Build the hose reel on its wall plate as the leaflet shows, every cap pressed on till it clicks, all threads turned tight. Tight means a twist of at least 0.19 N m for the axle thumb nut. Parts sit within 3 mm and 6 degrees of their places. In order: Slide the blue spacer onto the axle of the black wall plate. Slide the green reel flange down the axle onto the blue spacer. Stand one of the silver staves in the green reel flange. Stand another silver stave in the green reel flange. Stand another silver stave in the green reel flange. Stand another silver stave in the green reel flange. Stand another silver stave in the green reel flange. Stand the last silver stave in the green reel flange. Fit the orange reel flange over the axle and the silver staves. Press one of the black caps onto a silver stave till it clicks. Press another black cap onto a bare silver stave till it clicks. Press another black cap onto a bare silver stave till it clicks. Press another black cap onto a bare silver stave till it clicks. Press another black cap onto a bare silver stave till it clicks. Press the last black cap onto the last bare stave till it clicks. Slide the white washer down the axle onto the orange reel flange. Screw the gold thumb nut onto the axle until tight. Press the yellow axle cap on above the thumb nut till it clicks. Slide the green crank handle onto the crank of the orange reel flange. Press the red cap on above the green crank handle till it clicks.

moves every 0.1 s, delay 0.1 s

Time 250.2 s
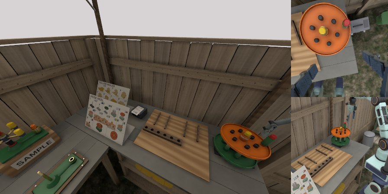C534 R657598312500600500591500459125e588516258

hold
hold
hold
hold
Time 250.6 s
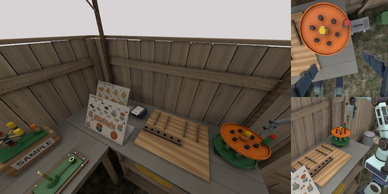C534 R657598312500600500591500459125e588516258

hold
hold
hold
hold
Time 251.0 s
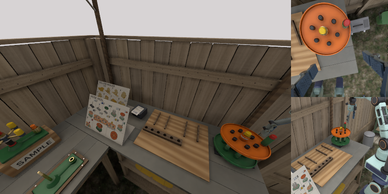C534 R657598312500600500591500459125e588516258

done
